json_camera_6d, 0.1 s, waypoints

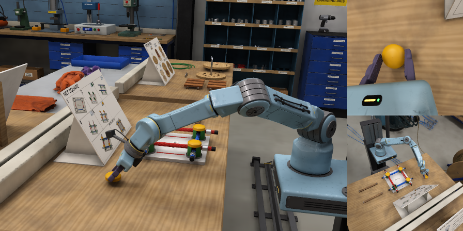R -194 182 1292, -64 72 27, 6 -31 95, 51. Camera 616, 4 -95 -31
{"arm": {"position": [-0.194, 0.182, 1.292], "rotation": [-0.768, -0.621, -0.156, 0.058, -0.310, 0.949], "gripper": 0.051}}

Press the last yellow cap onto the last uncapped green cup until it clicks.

{"arm": {"position": [-0.170, 0.136, 1.337], "rotation": [-0.770, -0.620, -0.155, 0.058, -0.309, 0.949], "gripper": 0.042}}
